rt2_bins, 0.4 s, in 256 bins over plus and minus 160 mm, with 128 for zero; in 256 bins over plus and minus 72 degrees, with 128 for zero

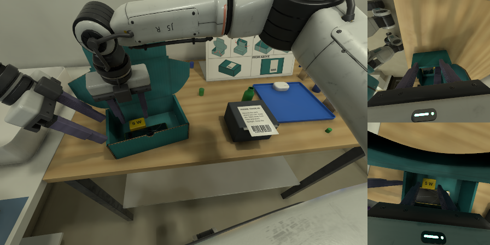R 501 29 61, 19 1 -98, 4 -100 0, 58. L 462 117 82, 3 -50 -86, 100 8 -1, 70. Base. Head -17 49. Camera 144 -23 402, 63 -19 -75, -29 -96 0

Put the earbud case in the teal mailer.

0 118 107 169 128 128 128 88 128 128 128 128 128 128 115 128 128 128 128 128
